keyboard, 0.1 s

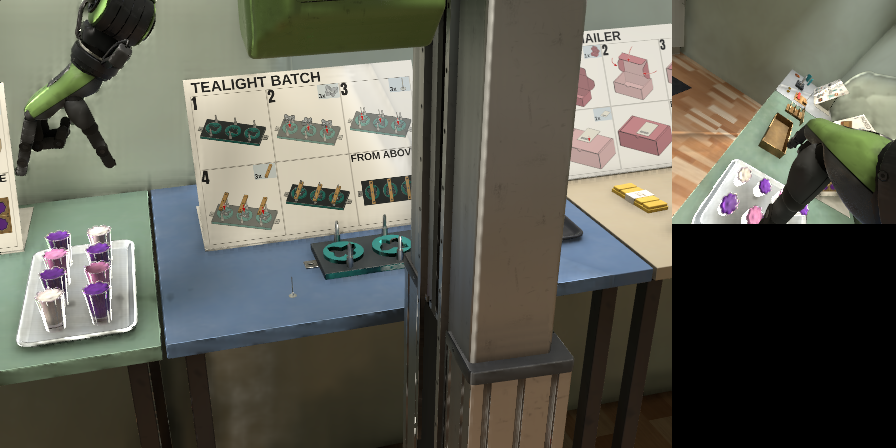R -386 401 1036, 0 100 0, -98 0 -18, 72, tips 15 -12 123, 15 106 124, 6 43 74, -10 40 66. Base. Camera 648, -1 44 90, 100 3 0

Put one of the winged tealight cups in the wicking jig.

> x1 B -22 0 -1.5
